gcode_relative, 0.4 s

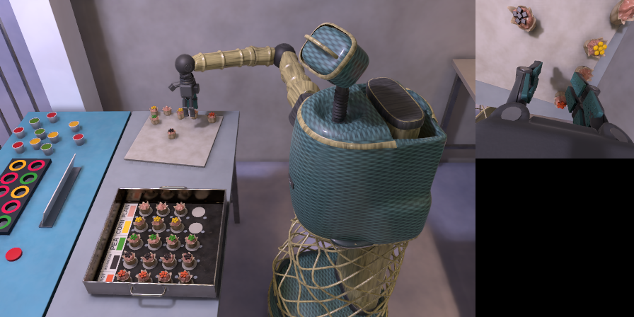R 502 -639 113, 1 1 -100, -30 -95 -1, 55. Base. Camera 530 1080 1261, -10 -75 -65, -98 18 -5

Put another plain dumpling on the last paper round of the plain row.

G91 G1 X-12.8 Y-64.6 Z-21.7
